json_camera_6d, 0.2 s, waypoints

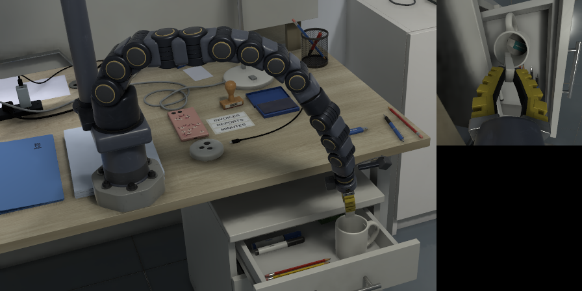R 307 130 1648, 22 65 73, 9 73 -68, 10. Camera 1170, -7 -85 -52
{"arm": {"position": [0.307, 0.130, 1.648], "rotation": [0.971, -0.218, -0.099, 0.095, 0.730, -0.677], "gripper": 0.010}}

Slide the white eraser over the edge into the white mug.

{"arm": {"position": [0.308, 0.135, 1.654], "rotation": [0.971, -0.218, -0.100, 0.095, 0.730, -0.676], "gripper": 0.009}}
